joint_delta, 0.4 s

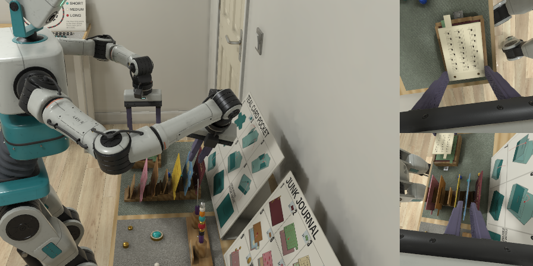R joints 65 70 -51 79 -71 102 -54, 442 -389 164, -7 50 -87, 90 -34 -26, 17. L joints 79 8 -84 93 -101 95 -26, 406 -32 71, 0 0 -100, -94 35 0, 85. Torso joints 340. Base. Camera -60 -1413 865, 39 79 -48, 90 -43 2

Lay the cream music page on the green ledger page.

R435516488544503423492500 L489501489497488487497490 B500500500
